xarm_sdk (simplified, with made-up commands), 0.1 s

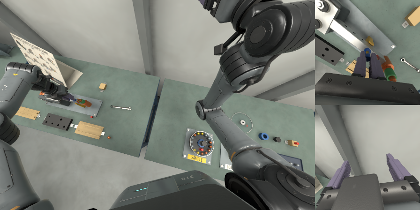R 538 -241 669, 99 0 -14, 0 -100 0, 94. L 594 508 167, 0 0 -100, 7 -100 0, 14. Base. Camera 211 -11 825, 30 -7 -95, -21 -98 0
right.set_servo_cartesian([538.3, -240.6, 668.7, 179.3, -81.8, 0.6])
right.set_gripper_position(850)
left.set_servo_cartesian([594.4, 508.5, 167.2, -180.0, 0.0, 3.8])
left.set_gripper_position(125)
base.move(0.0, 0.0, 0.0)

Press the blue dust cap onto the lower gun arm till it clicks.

right.set_servo_cartesian([538.3, -240.3, 668.6, 179.6, -81.9, 0.3])
left.set_servo_cartesian([594.4, 508.7, 162.2, -179.8, -0.1, 3.8])
left.set_gripper_position(0)
